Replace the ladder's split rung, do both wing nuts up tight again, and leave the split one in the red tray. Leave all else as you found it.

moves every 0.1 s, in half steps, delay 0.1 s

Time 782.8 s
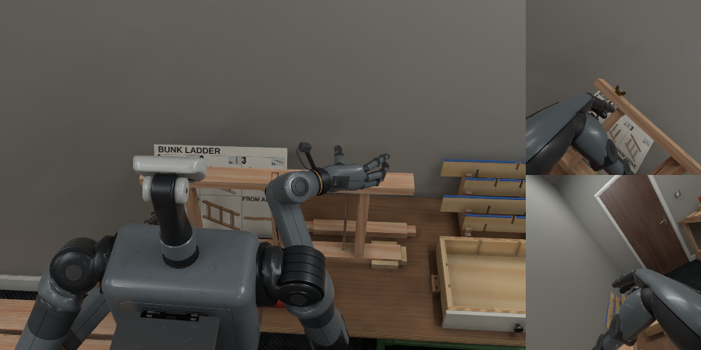C547 R545788530537529588592502460096t517487622i529606624m506607625r482607621e519841443 L426843526582520554554503416096t517513622i529394624m506393625r482393621e357820406

hold
B495500501
B481500504
B467500508
B459500510
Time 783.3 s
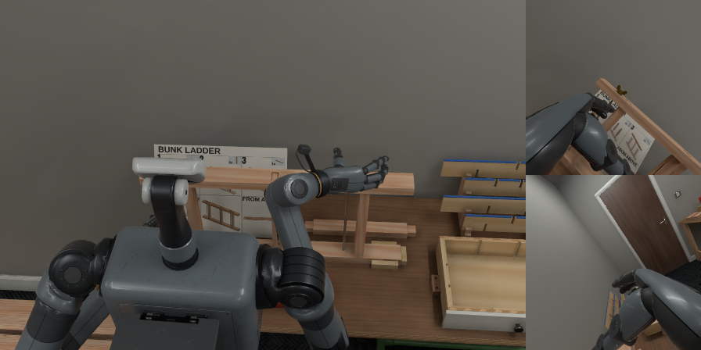C547 R544789528537530588592502461096t517487622i529606624m506607625r482607621e519841440 L425844522581521554555503416096t517513622i529394623m506393625r482393621e357820402

B461500510
B472500507
hold
hold
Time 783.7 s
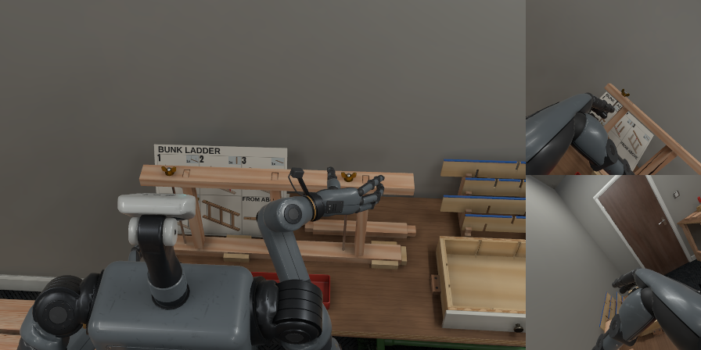C547 R540786511535528590593502463096t517487622i529606623m506607625r482607621e517841426 L420842503580520557557504418096t517513622i529394624m506393625r482393621e356820384

hold
hold
hold
hold
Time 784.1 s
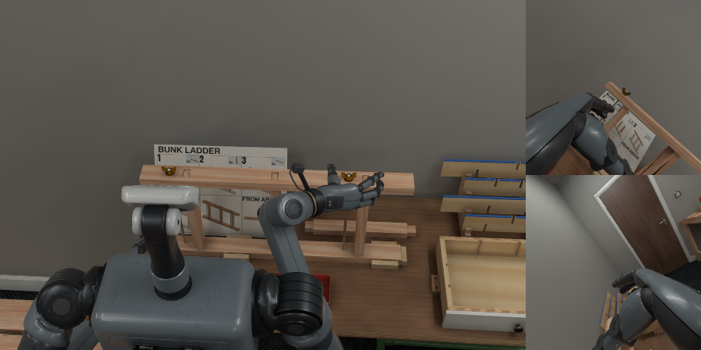C547 R540788515535529589593502463096t517487622i529606623m506607625r482607621e517841426 L421843507580520556557503418096t517513622i529394624m506393625r482393621e356820384

hold
hold
hold
hold
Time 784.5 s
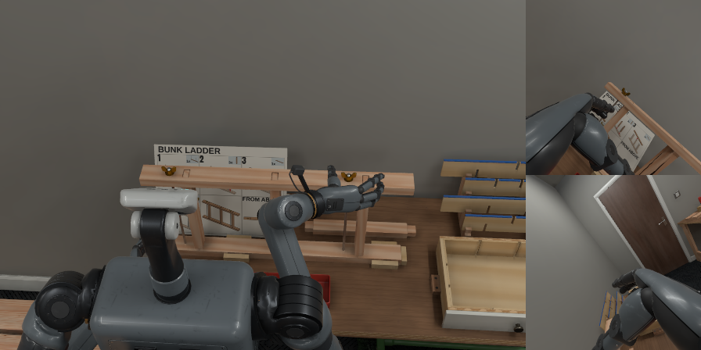C547 R540788514535529589593502463096t517487622i529606623m506607625r482607621e517841426 L421843506580520556557503418096t517513622i529394623m506393625r482393621e356820384

hold
L503498499
L507498503500504500500
L514496508500506500500
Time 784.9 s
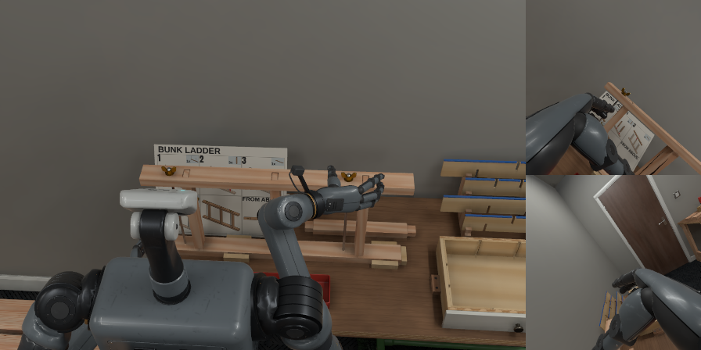C547 R540787514535529589593502463096t517487622i529606623m506607625r482607621e517841426 L421843506580520556557503418096t517513622i529394623m506393625r482393621e356821384

L520494510501508498500
L527492509501512498500
L533490509500516500500
L538486512500518500500
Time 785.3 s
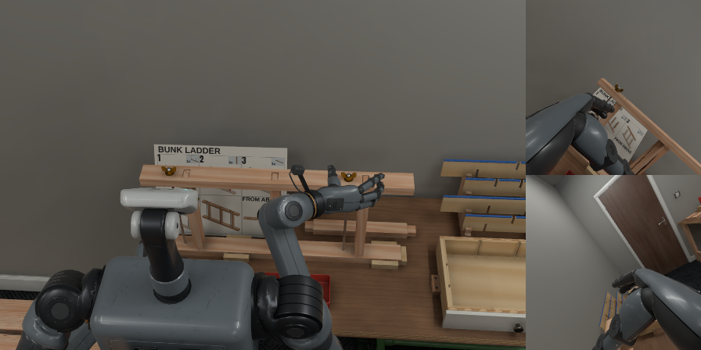C547 R540788514535529589593502463096t517487622i529606623m506607625r482607621e517841426 L426841508585519550550503413096t517513622i529394623m506393625r482393621e354822388

L543484516500520500500
L548484515501522503500
L551482513501526503500
L551482513500528504500
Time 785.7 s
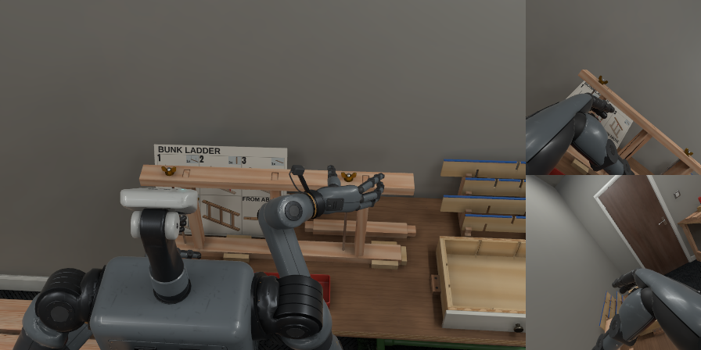C547 R540788514535529589593502463096t517487622i529606623m506607625r482607621e517841426 L437838511591520536536504407096t517513622i529394623m506393625r482393621e350826399

L552480511501528507500
L550478510501530509500e480500580
L551478508502532512500e481494587
L549480507502532516500e479486593
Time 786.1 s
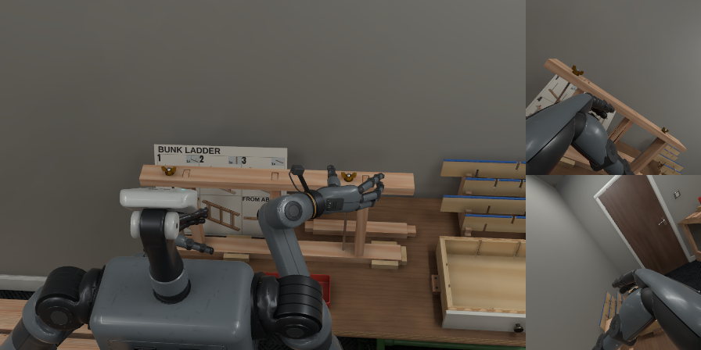C547 R540788514535529589593502463096t517487622i529606623m506607625r482607621e517841426 L448834512596525515514505401096t517513622i529394623m506393625r482393621e344826416

L544480508501530518500e480478596
L537480509502530520500e481470598
L530480512503528523500e483460599
L522480514504526528500e486452596
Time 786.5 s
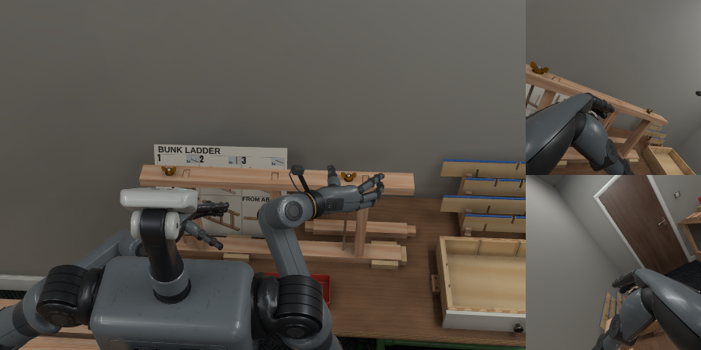C547 R540788514535529589593502463096t517487622i529606623m506607625r482607621e517841426 L457831513592538493490507401096t517513622i529394623m506393625r482393621e340822437

L515478515505524530500e488442592
L508476518504522532500e491432589
L498470525506520533500e492426581
L490466530505516535500e494420573
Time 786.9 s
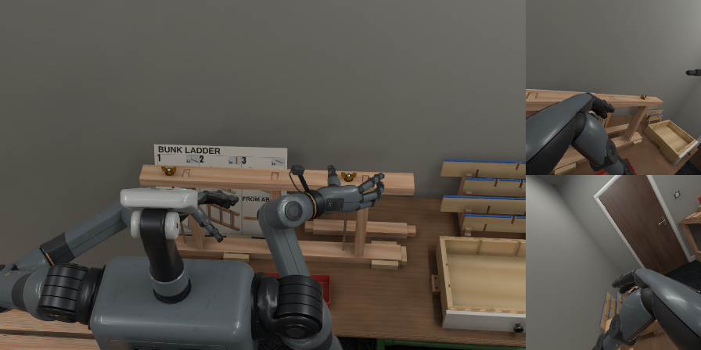C547 R540788514535529589593502463096t517487622i529606623m506607625r482607621e517841426 L459826517579558480471506404096t517513622i529394623m506393625r482393621e338810458

L482460534507512535500e497412566
L475452535507508535500e497406555
L468444536508504534500e501402546
L462436539508500534500e499402534
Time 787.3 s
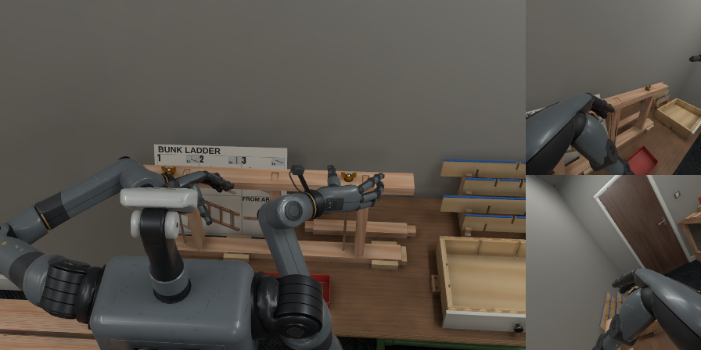C547 R540788514535529589593502463096t517487622i529606623m506607625r482607621e517841426 L453818524559577477463501407096t517513622i529394623m506393625r482393621e337791472

L458426539509496532500e503402525
Re500498500 L455418535509494530500e501406513
L453412530510492528500e501412503
L451404523509490525500e499412493
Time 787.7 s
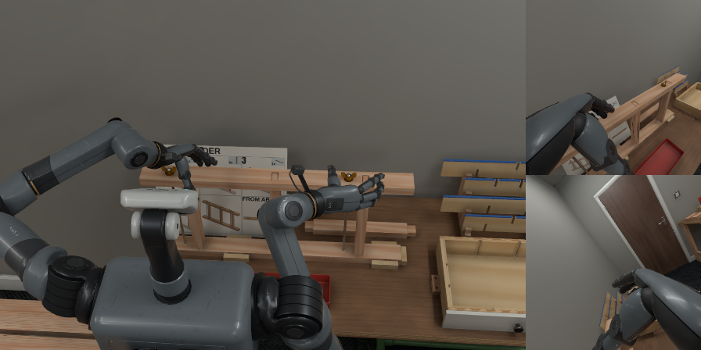C547 R540787514535529589593502463096t517487622i529606623m506607625r482607621e517842426 L443802533540590484466498406096t517513622i529394623m506393625r482393621e336770477

L450402516508488523500e499420487
L450398512508486518500e498428480
L450398505508484516500e496430472
L451400497507484514500e496436468
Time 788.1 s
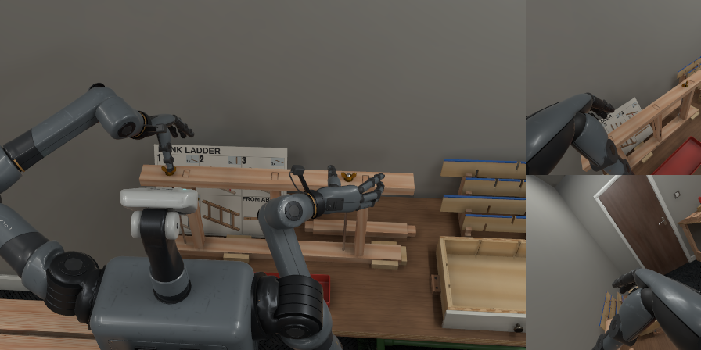C547 R540788514535529589593502463096t517487622i529606623m506607625r482607621e517841426 L431780537527596493476500403096t517513622i529394623m506393625r482393621e336752474

L453402489506486511500e495446465
L455406483506486507500e495456465
L456412480505486504500e493464465
L458420476505486504500e495468465
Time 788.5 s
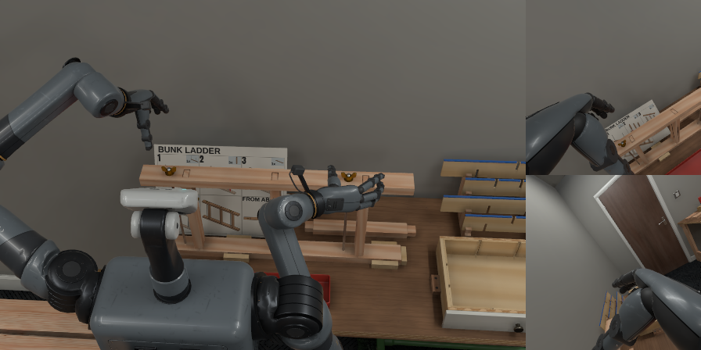C547 R540788514535529589593502463096t517487622i529606623m506607625r482607621e517841426 L421759534520598501488503401096t517513622i529394623m506393625r482393621e335740467

L461424473503488503500e495472465
L467432471504490502500e494478467
L471440471504492502500e494484472
L473448471503492499500e495486474
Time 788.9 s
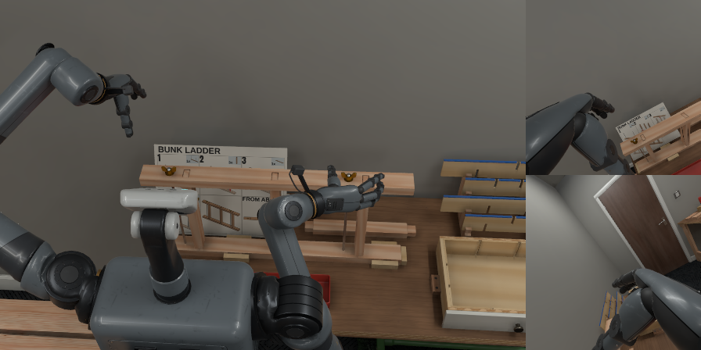C547 R540788514535529589593502463096t517487622i529606623m506607625r482607621e517842426 L413743529519598506497506400096t517513622i529394623m506393625r482393621e333734459

L475454472501492498500e495490476
L478462476501494498500e495492481
L482470480501496498500e495496485
L487476484e498496488
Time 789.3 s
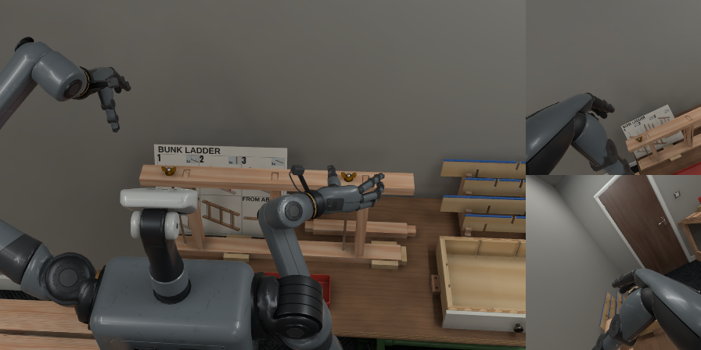C547 R540787514535529589593502463096t517487622i529606623m506607625r482607621e517841426 L407734523520598508502508400096t517513622i529394623m506393625r482393621e332732453

L490482487500498500500
L495490491
L499496497500498500500
hold
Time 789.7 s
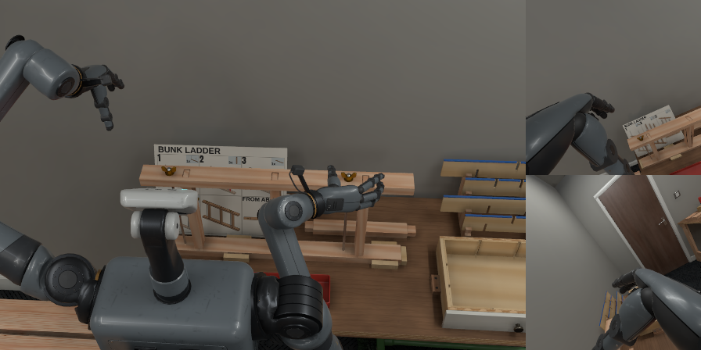C547 R540788514535529589593502463096t517487622i529606623m506607625r482607621e517841426 L406731520520598508503508400096t517513622i529394623m506393625r482393621e332732451

hold
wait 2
R498496504501498498500
R496490509499494497500e513494510
R493482517498492495500e525490519
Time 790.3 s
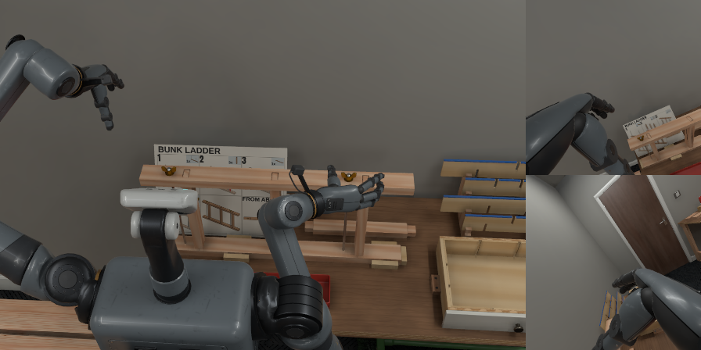C547 R540787514534528589593501464096t517487622i529606623m506607625r482607621e517841426 L406731520520598508504508400096t517513622i529394623m506393625r482393621e332731451

R493476523497490492500e531488524
R490470530496486488500e540484529
R486462533497484486500e548478535
R484454534496484483500e552470541
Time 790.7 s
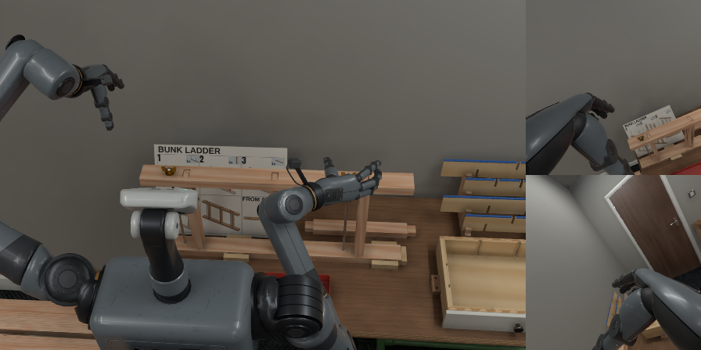C547 R538782520529529591596495471096t517487622i529606623m506607625r482607621e524839431 L406731520520598508504508400096t517513622i529394623m506393625r482393621e332731451

R485446537495482481500e559460546
R484440539492480477500e564450548
R484434539491482475500e566440549
R484426534490484472500e568428550
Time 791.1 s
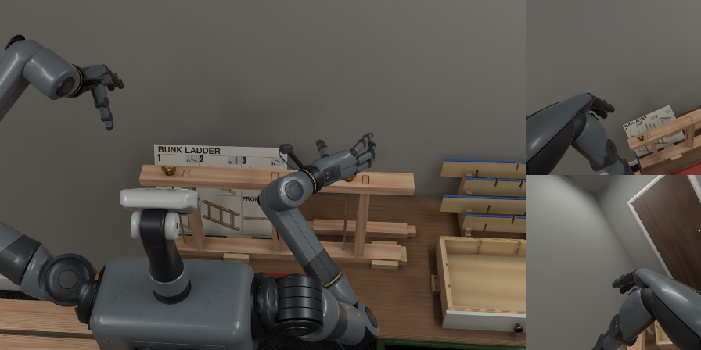C547 R534771528521529594597480485096t517487622i529606623m506607625r482607621e536830441 L406731520520598508504508400096t517513622i529394623m506393625r482393621e332731451

R485418531489484469500e569416548
R490410524490488468500e569404542
R497402518488492467500e565392536
R502396510487494464500e559382525
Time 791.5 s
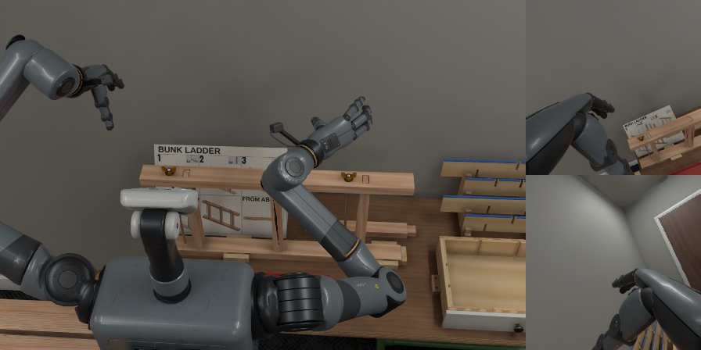C547 R531753535518532593590457497096t517487622i529606623m506607625r482607621e551812452 L406731521520598508504508400096t517513622i529394623m506393625r482393621e332731451

R508390497487500464500e556376510
R515386485486504466500e548370498
R516386478483504467500e542366483
R497416497471492471500e527384481
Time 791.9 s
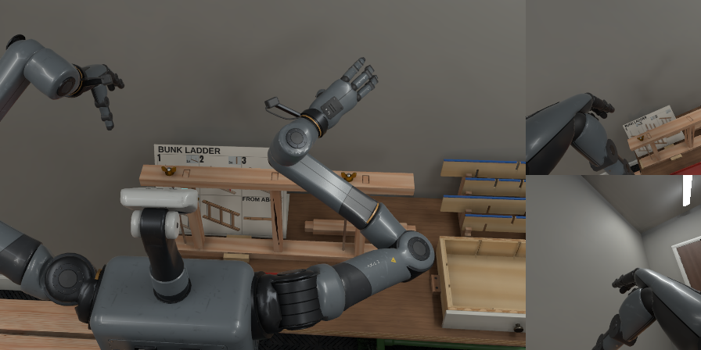C547 R533730535526536589576435504096t517487622i529606623m506607625r482607621e563785456 L406731521520598508504508400096t517513622i529394623m506393625r482393621e332731451

R469462524457476478500e509418495 Le501502503
R446498541450464484500e498442504
R440514540451460488500e497448501
R450520527455464494500e499448493
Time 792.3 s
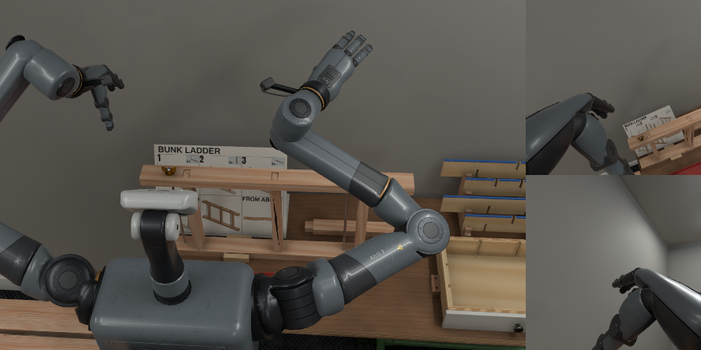C547 R527720538522556580560428534096t517487622i529606623m506607625r482607621e566765454 L406730520520598508504508400096t517513622i529394623m506393625r482393621e332732452

R464522513458468502500e504450480
R476522501461472505500e504454476
R482522490464476509500e505460472
R482520486467478512500e503460471
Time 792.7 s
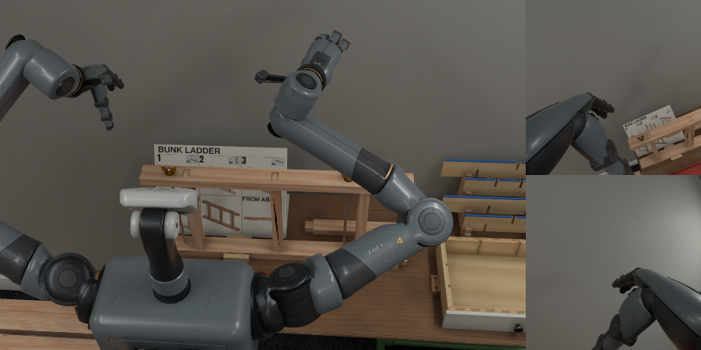C547 R518726541506579561547443568096t517487622i529606623m506607625r482607621e566754451 L406731521520598508504508400096t517513622i529394623m506393625r482393621e332732452

R481516483469478513500e503466471 L500500500
R481510479473478513500e501468470
R480506474477480514500e501472470
R482502471480482516500e501476472
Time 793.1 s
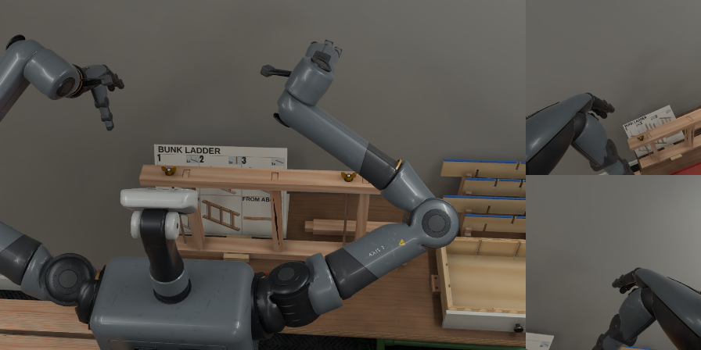C547 R514730536491591541538465586096t517487622i529606623m506607625r482607621e566746445 L406731521520598508504508400096t517513622i529394623m506393625r482393621e332732452

R484498470482484516500e502482475
R485496472485484515500e500484478
R485496474488486514500e500486478
R486496477489488511500e501488483
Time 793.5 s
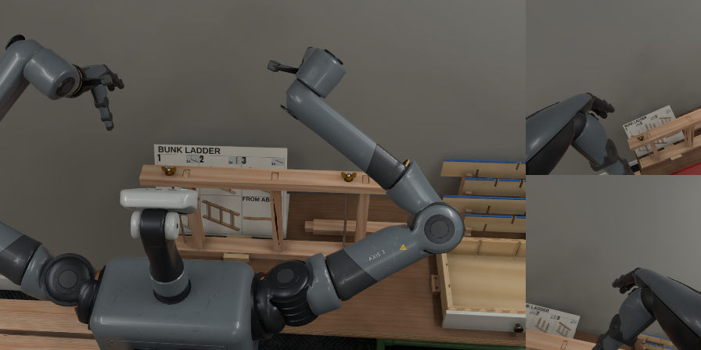C547 R509730529476593526530481594096t517487622i529606623m506607625r482607621e567742439 L406731520520598508504508400096t517513622i529394623m506393625r482393621e332732452

R489494480492490510500e501492487
R491496485494494508500e500494489
R494496489495496507500e499496491
R497496492
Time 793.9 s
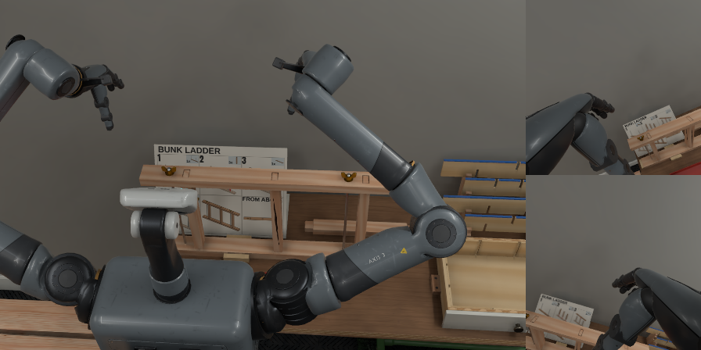C547 R507729525467593518524490597096t517487622i529606623m506607625r482607621e567740436 L406731520520598508504508400096t517513622i529394623m506393625r482393621e332731452

R499498497499498502500
R500500500
hold
hold
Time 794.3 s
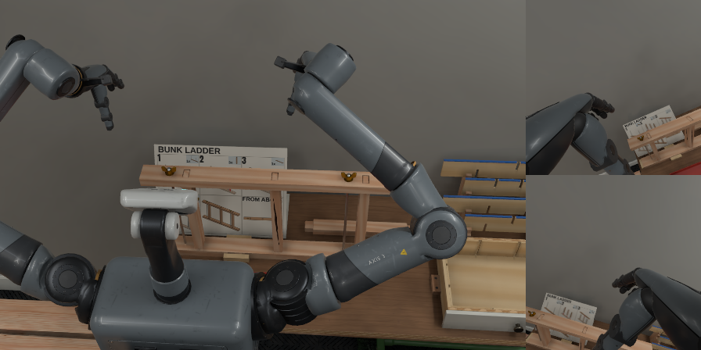C547 R506729524465592516522491597096t517487622i529606623m506607625r482607621e567740435 L406731520520598508504508400096t517513622i529394623m506393625r482393621e332732452

R500502500 L500502500
R500508500 L500508500
R500516500e499516502 L500516500e500516496
R500524500e498530504 L500524500e501528498
R500534500e500538504 L500532500e500536500
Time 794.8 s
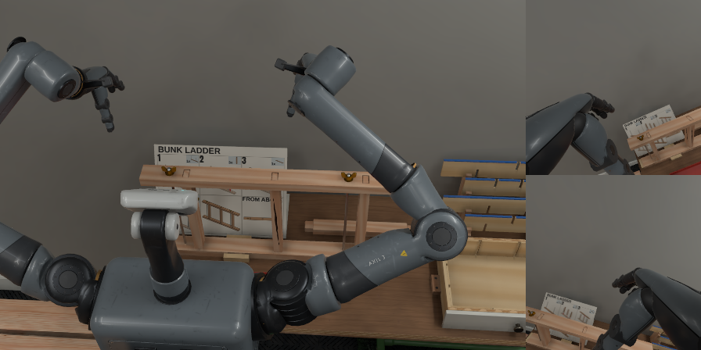C547 R506731524465592516522491597096t517487622i529606623m506607625r482607621e567741435 L406733520520598508504508400096t517513622i529394623m506393625r482393621e332733451

R500540500e500538500 L500542500e498540499
R500550500e502542496 L500550500e497546497
R498552499e502544494 L500552500e497546497
R500546500e501542498 L500544500e499542497
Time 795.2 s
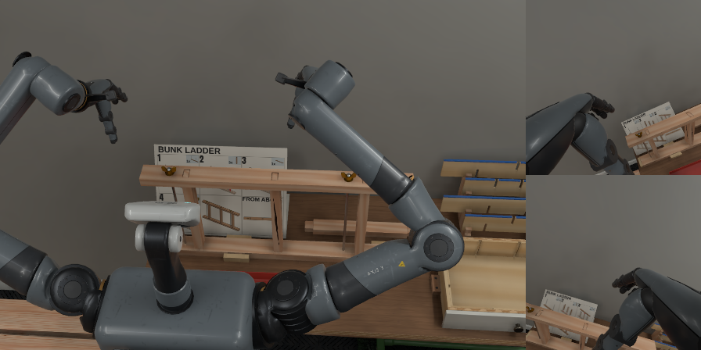C547 R506740524465592516522491597096t517487622i529606623m506607625r482607621e567750435 L406742520520598508504508400096t517513622i529394623m506393625r482393621e331742451

R501544498e500542500 L500542500e498542499
R501538498e500540500 L500538500e500542500
R502538501e499540502 L500540500e500542500
R500540500e499542502 L501542498e500542500
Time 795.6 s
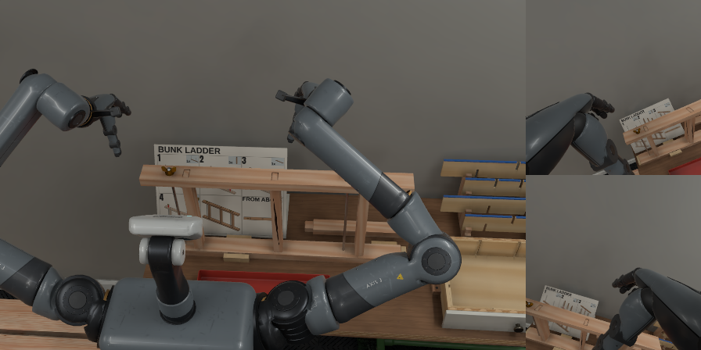C547 R506750524465592516522491597096t517487622i529606623m506607625r482607621e567759434 L406751521520598508504508400096t517513622i529394623m506393625r482393621e331751451

R500544500e500542500 L500544500e498544499
R500542500e500542500 L500540500e500542500
R500542500e499542502 L500540500e500542500
R500542500e500542500 L500542500e498544499
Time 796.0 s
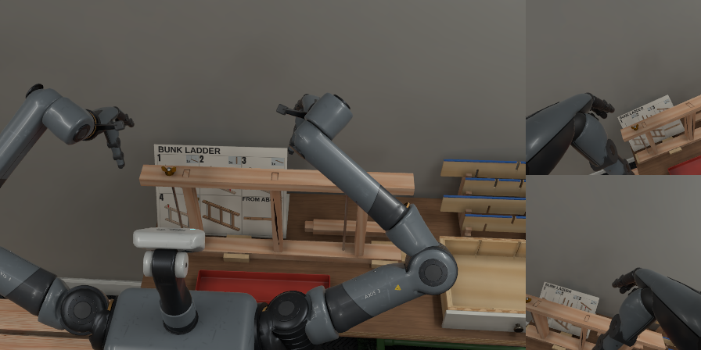C547 R506759524465592516522491597096t517487622i529606623m506607625r482607621e567768434 L406761520520598508504508400096t517513622i529394623m506393625r482393621e331760451

R500540500e499542502 L500540500e500542500
R500540500e499542502 L500540500e500542500
R500542500e500542500 L501542498e498544499
R500544500e500542500 L500544500e498544499
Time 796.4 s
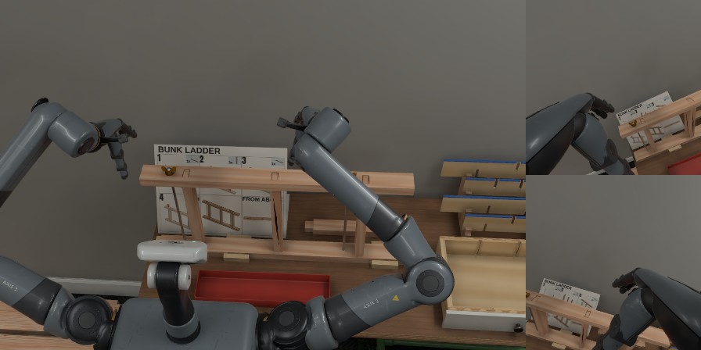C547 R506768524465592516522491597096t517487622i529606623m506607625r482607621e567778434 L406770520520598508504508400096t517513622i529394623m506393625r482393621e331769451

R501542498e500542500 L500542500e498542499
R501540498e500540500 L500540500e498542499
R500540500e500540500 L500538500e500540500
R500540500e499540502 L500540500e500542500
